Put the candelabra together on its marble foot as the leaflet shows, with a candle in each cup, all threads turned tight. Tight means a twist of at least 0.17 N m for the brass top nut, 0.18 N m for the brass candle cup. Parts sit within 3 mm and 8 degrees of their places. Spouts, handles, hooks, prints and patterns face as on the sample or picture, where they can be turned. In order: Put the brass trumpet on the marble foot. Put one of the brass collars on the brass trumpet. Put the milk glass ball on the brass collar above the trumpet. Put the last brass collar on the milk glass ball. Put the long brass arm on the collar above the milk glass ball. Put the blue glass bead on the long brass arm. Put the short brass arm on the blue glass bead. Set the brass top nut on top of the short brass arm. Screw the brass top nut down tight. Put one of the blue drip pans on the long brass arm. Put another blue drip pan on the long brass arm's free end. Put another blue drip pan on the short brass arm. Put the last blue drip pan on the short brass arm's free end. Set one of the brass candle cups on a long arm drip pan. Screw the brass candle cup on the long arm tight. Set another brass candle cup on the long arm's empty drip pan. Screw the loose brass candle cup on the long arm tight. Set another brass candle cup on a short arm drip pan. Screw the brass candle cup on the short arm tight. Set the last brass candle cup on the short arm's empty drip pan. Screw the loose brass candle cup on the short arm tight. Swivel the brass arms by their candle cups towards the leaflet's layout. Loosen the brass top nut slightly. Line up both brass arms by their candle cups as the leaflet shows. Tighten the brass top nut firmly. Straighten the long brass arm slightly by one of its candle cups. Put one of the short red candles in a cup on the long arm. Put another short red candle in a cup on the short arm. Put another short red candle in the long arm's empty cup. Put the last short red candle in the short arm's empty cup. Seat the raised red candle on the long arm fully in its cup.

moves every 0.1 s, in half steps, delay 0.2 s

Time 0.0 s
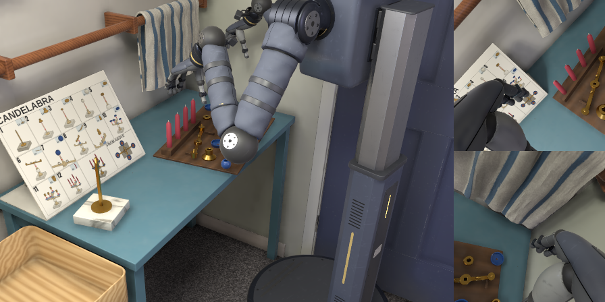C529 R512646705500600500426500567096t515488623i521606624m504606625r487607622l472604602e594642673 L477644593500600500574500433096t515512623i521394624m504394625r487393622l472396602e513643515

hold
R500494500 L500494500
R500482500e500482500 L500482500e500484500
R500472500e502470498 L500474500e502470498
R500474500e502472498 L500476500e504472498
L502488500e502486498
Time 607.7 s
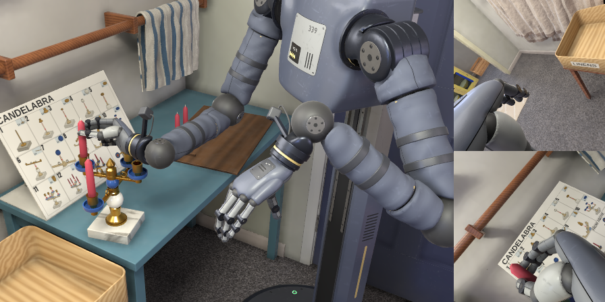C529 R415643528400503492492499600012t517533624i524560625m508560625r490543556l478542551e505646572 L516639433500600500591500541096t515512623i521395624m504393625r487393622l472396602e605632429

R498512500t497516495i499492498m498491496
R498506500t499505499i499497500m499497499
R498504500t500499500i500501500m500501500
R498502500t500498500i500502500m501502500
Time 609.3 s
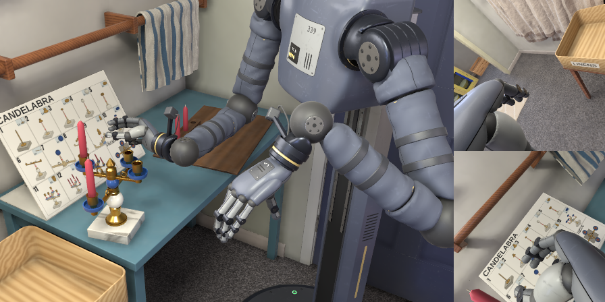C529 R431649542400505496496499600034t515522624i524571625m506571625r490541564l478539558e516650584 L516639433500600500591500541096t515512623i521395624m504393625r487393622l472396602e605632429

R548546606500510500500
R548546606500510500500
R546546608498512500500
R546546610498512500500
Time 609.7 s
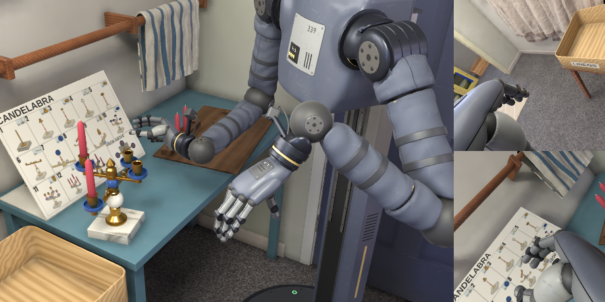C529 R441658562400505502502499600034t515522624i524571625m506571625r490540566l479539559e530650600 L516639433500600500591500541096t515512623i521395624m504393625r487393622l472396602e605632429

R544546610500510502500e539474565
R544548608500510500500e533470561
R544548608500510500500e532470551
R546546608500510500500e533470545
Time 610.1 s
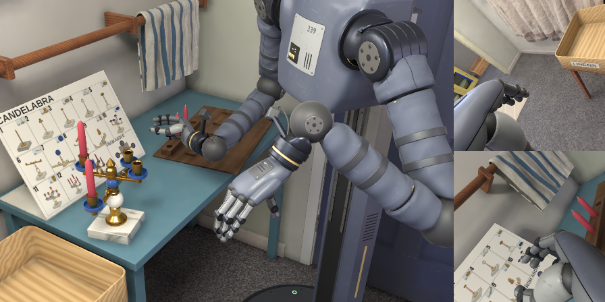C529 R452669590401504511511499599034t515522624i524571625m506571625r490540566l479539559e540645616 L516639433500600500591500541096t515512623i521395624m504393625r487393622l472396602e605632429

R546546606500510500500e529472540
R544546606498512500500e525474534
R544546608498512500500e522476528
R544546606500510500500e518478523
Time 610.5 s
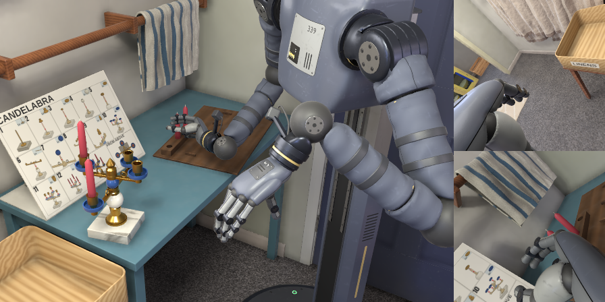C529 R462679614402504518518500598034t515522624i524571625m506571625r490540566l479539559e547638626 L516639433500600500591500541096t515512623i521395624m504393625r487393622l472396602e605632429

R539540593500508500500e513482517
R532534577500508500500e509488513
R524524554500506498500
R513514533498504498500
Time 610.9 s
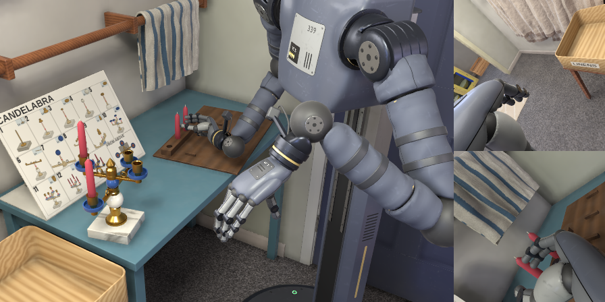C529 R471689636403503524524500597034t515522624i524571625m506571625r490540566l479539559e551633632 L516639433500600500591500541096t515512623i521395624m504393625r487393622l472396602e605632429

R505506514
R502502504500502500500
hold
hold
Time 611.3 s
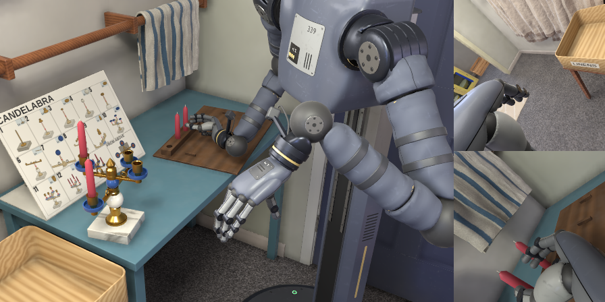C529 R474692643404504527527501596034t515522624i524571625m506571625r490540566l479539559e552632633 L516639433500600500591500541096t515512623i521395624m504393625r487393622l472396602e605632429

R490500501
R480500504
R471500506502500500500
R465500507
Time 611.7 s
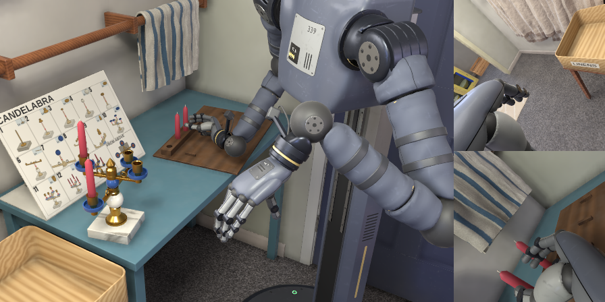C529 R472692643404504527527500596034t515522624i524571625m506571625r490540566l479539559e552632633 L516639433500600500591500541096t515512623i521395624m504393625r487393622l472396602e605632429

R467500509
R473500508
R479500506
R486500505
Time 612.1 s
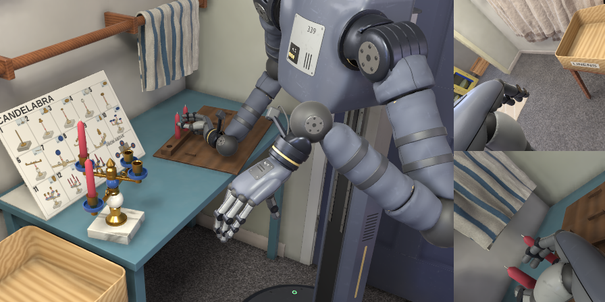C529 R466692645404503527527500596034t515522624i524571625m506571625r490540566l479539559e548634632 L516639433500600500591500541096t515512623i521395624m504393625r487393622l472396602e605632429

hold
hold
hold
hold
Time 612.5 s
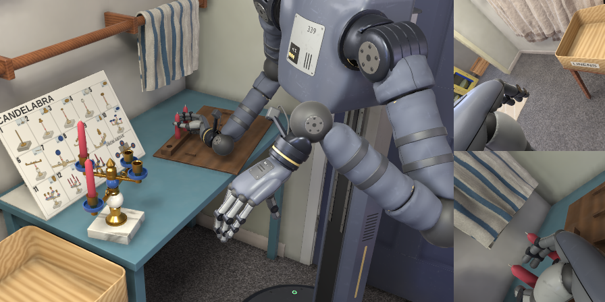C529 R463692646404503527527500596034t515522624i524571625m506571625r490540566l479539559e546634632 L516639433500600500591500541096t515512623i521395624m504393625r487393622l472396602e605632429

Rt500504500i500496500m500496500
R500500500500498500500i500495500m500495500
Rt500504500i500495500m500495500
R500500500500502500500t499504500i500495500m500495500
Rt499504500i500495500m500495500
R500500498500502500500t500504500i500495500m500495500
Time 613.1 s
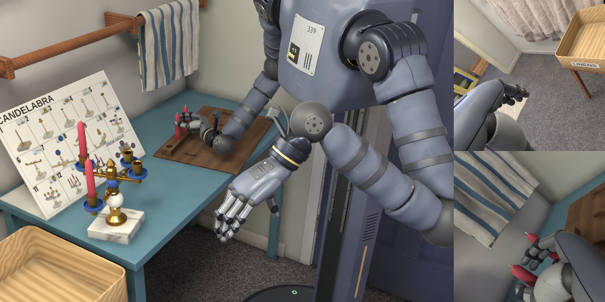C529 R463692646404503526526500596027t516526624i524567625m506567625r490540566l479539559e546634632 L516639433500600500591500541096t515512623i521395624m504393625r487393622l472396602e605632429

Rt500504500i500495500m500495500
Rt500504500i500495500m500495500
R500500502500498500500t500499500m500499500
R500500502500496500500t500504499i499498499m500499499
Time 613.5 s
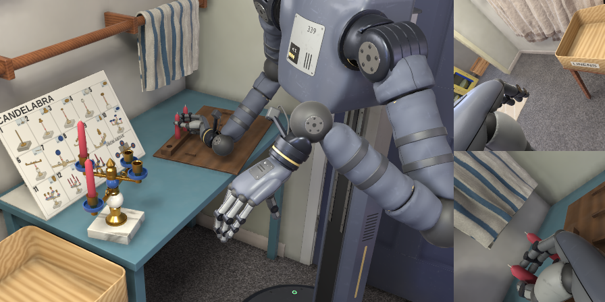C529 R463692646404504528528500596016t515530624i524561626m506561625r490540566l479539559e546634632 L516639433500600500591500541096t515512623i521395624m504393625r487393622l472396602e605632429

R500500500500498500500t501510497i499497498m500497498r500500498l500500498
R500500498500502500500t501512497m500496498r500500497
Rt501511497i499495499m500495498r500500497l501500497
R500498500500502500500r500500497
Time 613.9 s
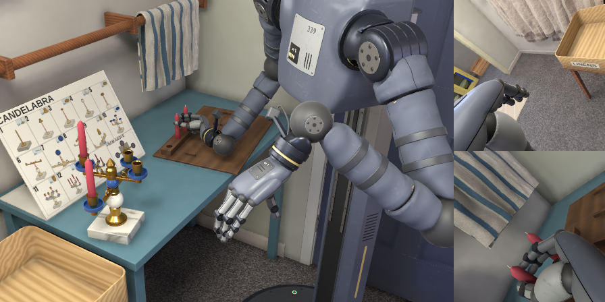C529 R463692646404504526526500596014t515530624i524559625m506560625r490540565l479539559e546634632 L516639433500600500591500541096t515512623i521395624m504393625r487393622l472396602e605632429

Rr500500497l501501498
Ri499495498r500500497l500500498
R500490500500498500500
R500478500r500501497l500500498
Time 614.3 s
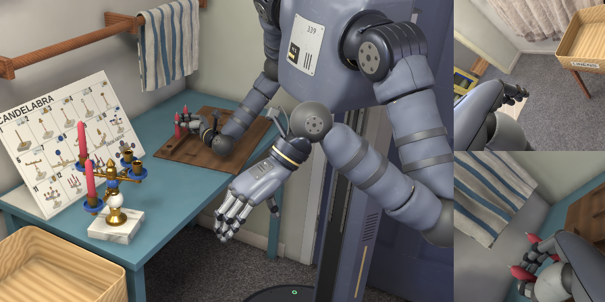C529 R463692646404503528528500596013t515531624i524559626m507560625r490540562l479540556e546634632 L516639433500600500591500541096t515512623i521395624m504393625r487393622l472396602e605632429

R500464500e504478524
R500452498e506472529
R497442484500498500500r499501498l500501498e508470529
R497434464500494500500
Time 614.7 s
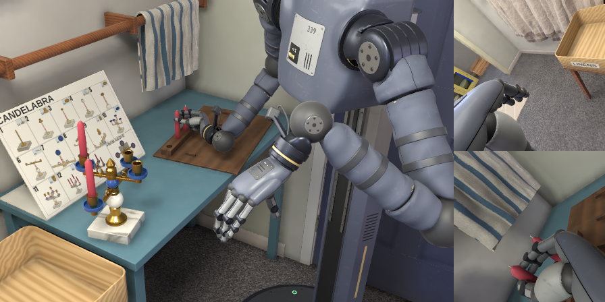C529 R463687646404504527527500596013t515531624i524559625m507560625r490541558l479540553e547631635 L516639433500600500591500541096t515512623i521395624m504393625r487393622l472396602e605632429

R493432433500488500500
R489432405502484502500r500502499l500501499
R489438391502482502500e492506495
R489444385500482500500e487514489
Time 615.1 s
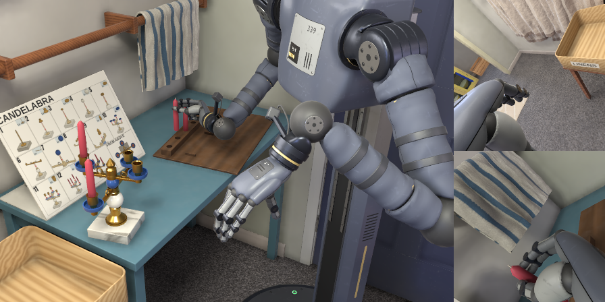C529 R462673637403504522522500597013t515531624i524559625m507560625r490541556l478541551e549626640 L516639434500600500591500541096t515512623i521395624m504393625r487393622l472396602e605632429

R487450383500480502500e485524481
R487454381500480502500e484530471
R485454380500480502500e481534464
R485456380500478502500e479538458
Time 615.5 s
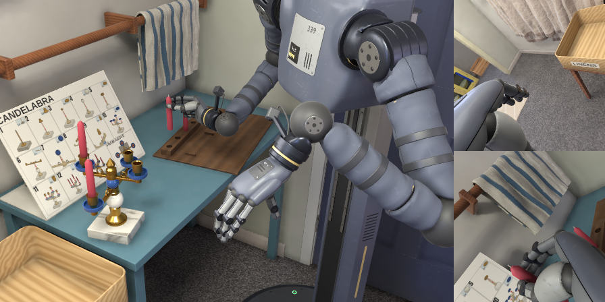C529 R460660611400504509509500600013t515531624i524559625m507560625r490543556l478542551e547629638 L516639433500600500591500541096t515512623i521395624m504393625r487393622l472396602e605632429

R487458379502478500500e478540452
R487458379502478500500e476540446
R485460378500478500500e473540440
R485460378500480500500e471538434
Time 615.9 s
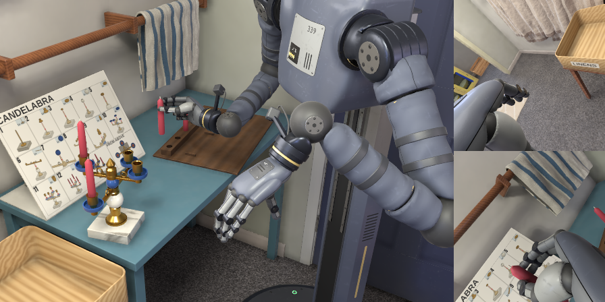C529 R457651584400504494494500600013t515531624i524559625m507560625r490543556l478542551e543637628 L516639433500600500591500541096t515512623i521395624m504393625r487393622l472396602e605632429

R485460378500480502500e470534427
R485460378500478502500e470530425
R487464379500478500500e468528421
R487466381500478500500e466522419
